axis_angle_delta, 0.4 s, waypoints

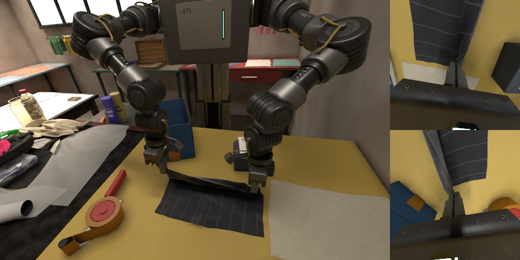R 530 -102 902, -1 -1 -100, 100 -8 -1, 2. L 539 210 868, 0 -1 -100, -100 8 0, 3. Base. Camera 957 141 1366, -81 -22 -54, -20 98 -8

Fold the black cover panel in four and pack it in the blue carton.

right position: 3.1 -0.3 -1.7; rotation: -0.11 -0.86 0.51 0.1; gripper: 0.0
left position: 2.2 0.0 -1.1; rotation: 0.49 -0.87 0.06 0.2; gripper: 0.2
base: 0.0 0.0 0.0
